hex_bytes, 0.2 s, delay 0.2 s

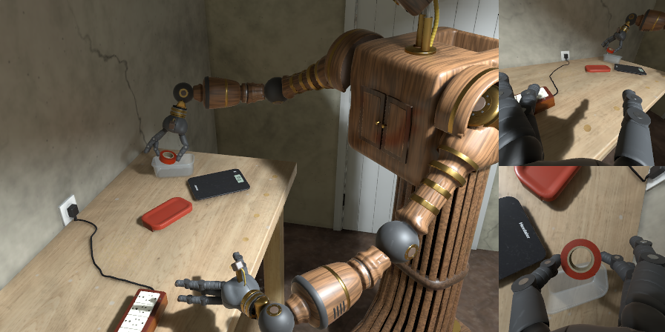R -337 812 1531, -30 88 -38, -95 -31 3, 56, tips 0 -39 145, 23 78 145, 0 34 146, -23 78 145. L -124 795 882, -63 6 78, 78 3 63, 126, tips 0 76 145, 23 -103 129, 0 -74 147, -23 -102 129. Camera 936, -2 50 87, 100 4 0

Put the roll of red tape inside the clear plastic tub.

6D78507A67E07ED7DBAC7800800800800800800800800800800800800800800800800800800000800800800800800800800800800800800800
